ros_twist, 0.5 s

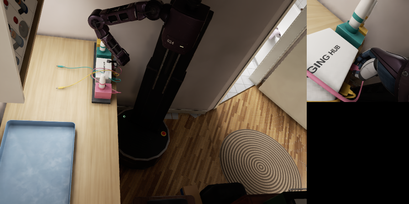R 36 -317 51, 0 -8 -100, -92 -40 3, 12, tips 12 28 104, 21 52 105, 4 53 105, -9 36 47, -18 35 43. Base. Camera 1213 37 1290, -64 -2 -77, -32 92 24

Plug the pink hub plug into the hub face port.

twist: {linear: {x: 0.009, y: -0.005, z: -0.001}, angular: {x: 0.00, y: -0.01, z: -0.01}}
gripper: {position: 0.001}
thumb: {thumb_x: 0.001, thumb_y: 0.002, thumb_z: 0.001}
index: {index_x: 0.000, index_y: 0.000, index_z: 0.000}
middle: {middle_x: 0.000, middle_y: 0.000, middle_z: 0.000}
ring: {ring_x: 0.000, ring_y: 0.000, ring_z: 0.000}
little: {little_x: 0.000, little_y: 0.000, little_z: 0.000}
cmd_vel: {linear: {x: 0.000, y: 0.000}, angular: {z: 0.000}}
